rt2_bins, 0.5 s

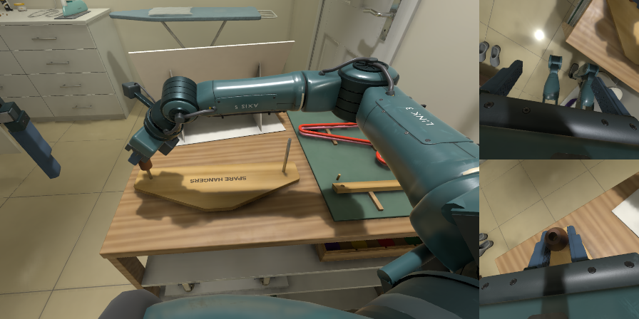R 543 25 97, 43 51 -75, 77 -64 0, 26. L 380 165 238, 0 0 -100, 0 -100 0, 110. Base. Head -24 43. Camera 105 -34 433, 67 -30 -68, -41 -91 0

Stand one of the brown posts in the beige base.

0 128 127 95 128 128 128 255 128 128 128 128 128 128 0 128 128 128 128 128
